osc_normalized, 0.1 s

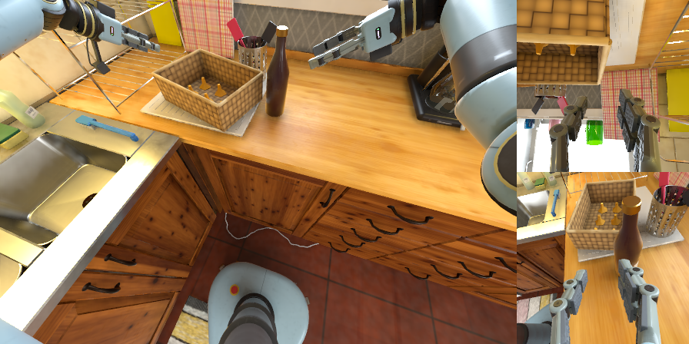R 598 33 219, 5 82 -57, 99 -13 -10, 42. L 614 530 182, 80 -17 -58, 23 97 4, 42. Camera 137 22 413, 52 17 -84, 32 -95 0

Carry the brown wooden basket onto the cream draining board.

[0.000, 0.000, 0.000, 0.000, 0.000, 0.000, 0.19, -0.014, 0.001, 0.065, 0.000, 0.000, 0.000, 0.19]
